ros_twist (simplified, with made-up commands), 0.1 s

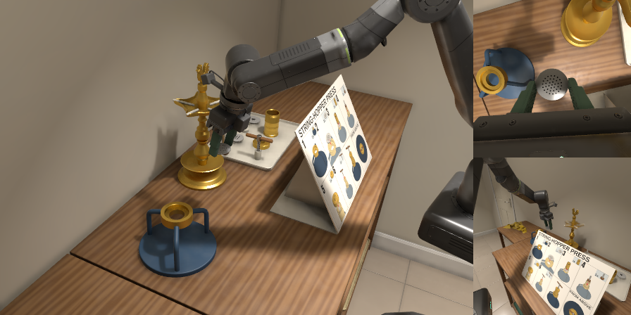R 609 367 1038, 24 2 -97, 9 -100 0, 51. Base. Camera 6 1057 1596, 53 -66 -54, -76 -65 4

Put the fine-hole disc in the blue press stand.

twist: {linear: {x: -0.013, y: 0.209, z: -0.097}, angular: {x: 0.00, y: 0.00, z: 0.00}}
gripper: {position: 0.045}
cmd_vel: {linear: {x: 0.000, y: 0.000}, angular: {z: 0.00}}
